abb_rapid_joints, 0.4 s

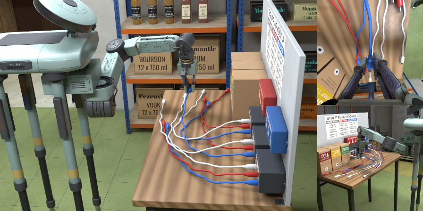R joints -89 109 72 112 -103 -100 -98, 609 246 136, 7 20 -98, -95 30 0, 17. Torso joints 608. Base. Camera 581 -1541 889, -6 90 -42, 100 5 -5
MoveAbsJ [-89.0,109.5,71.7,111.9,-102.9,-100.4,-98.4], vmax, fine, tool0;
g_MoveTo 16.5;
Set_torso [608.5];
Set_base [0.0,0.0,0.0];

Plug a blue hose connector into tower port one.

MoveAbsJ [-82.3,112.8,65.6,116.3,-109.2,-101.2,-95.6], vmax, fine, tool0;
g_MoveTo 0.3;
